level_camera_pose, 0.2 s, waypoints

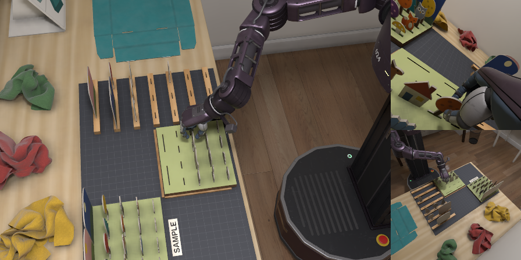R -8 1125 736, -5 100 -1, -100 -5 0, 7, tips 13 26 104, 13 53 105, 5 37 62, -9 34 55, -18 33 50. Base. Camera 1206, 0 83 56, 100 0 0
R498781434495600499400495500007t500500500i500500500m500500500r500500500l500500500 B500500500

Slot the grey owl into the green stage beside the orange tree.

R498775434495600499400495499007t500500501
